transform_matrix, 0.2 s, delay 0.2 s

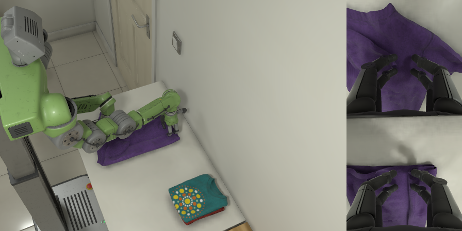R 604 -18 25, 0 0 -100, 0 -100 0, 30, tips 18 -23 147, 18 23 147, -18 23 147, -18 -23 146. L 313 78 32, 0 0 -100, 0 100 0, 29, tips 18 23 147, 18 -22 146, -18 -23 147, -18 23 146. Base. Camera 62 -1042 1658, 29 53 -79, 90 -43 5
right matrix: 1.000 0.002 0.002 0.604 0.002 -1.000 0.001 -0.018 0.002 -0.001 -1.000 0.025; gripper: 0.030; thumb: 0.018 -0.023 0.147; index: 0.018 0.023 0.147; middle: -0.018 0.023 0.147; ring: -0.018 -0.023 0.146
left matrix: -1.000 -0.004 0.002 0.313 -0.004 1.000 -0.001 0.078 -0.002 -0.001 -1.000 0.032; gripper: 0.029; thumb: 0.018 0.023 0.147; index: 0.018 -0.022 0.146; middle: -0.018 -0.023 0.147; ring: -0.018 0.023 0.146
base: 0.000 0.000 0.000

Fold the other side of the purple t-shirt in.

right matrix: 1.000 0.002 0.002 0.604 0.002 -1.000 0.002 0.003 0.002 -0.002 -1.000 0.025; ring: -0.018 -0.023 0.147
left matrix: -1.000 -0.005 0.002 0.314 -0.005 1.000 0.003 0.103 -0.002 0.003 -1.000 0.032; gripper: 0.030; index: 0.018 -0.023 0.146
